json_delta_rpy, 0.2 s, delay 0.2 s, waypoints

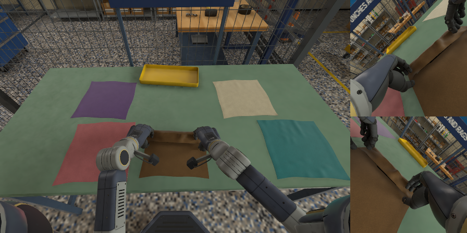R 420 -99 875, 25 7 -97, 93 25 26, 25, tips 15 27 125, 21 67 125, 4 66 125, -13 66 122, -27 67 109. L 431 111 874, 25 -7 -96, -93 25 -26, 23, tips 15 -28 125, 22 -66 126, 4 -65 125, -12 -65 121, -28 -68 109. Base. Head 0 52. Camera 107 -1 1453, 61 0 -79, 0 -100 0

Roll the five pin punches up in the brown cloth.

{"right": {"position": {"x": -2.0, "y": 0.5, "z": 6.2}, "grip": 0.25, "thumb": {"thumb_x": 0.0, "thumb_y": 1.2, "thumb_z": -0.5}, "index": {"index_x": 0.1, "index_y": 0.1, "index_z": 0.1}, "middle": {"middle_x": 0.1, "middle_y": 0.8, "middle_z": -0.3}, "ring": {"ring_x": 0.0, "ring_y": 0.2, "ring_z": 0.0}, "little": {"little_x": 0.1, "little_y": 1.1, "little_z": -0.1}}, "left": {"position": {"x": -2.0, "y": -0.7, "z": 6.4}, "rotation": {"roll": 0.2, "pitch": 0.0, "yaw": 0.1}, "thumb": {"thumb_x": 0.0, "thumb_y": 0.1, "thumb_z": 0.0}, "index": {"index_x": 0.0, "index_y": -0.2, "index_z": 0.0}, "middle": {"middle_x": 0.0, "middle_y": -0.4, "middle_z": 0.1}, "ring": {"ring_x": -0.2, "ring_y": -1.2, "ring_z": 0.0}, "little": {"little_x": 0.2, "little_y": 0.3, "little_z": 0.3}}, "base": {"forward": 0.1, "left": 0.1, "turn_left": 0.0}}
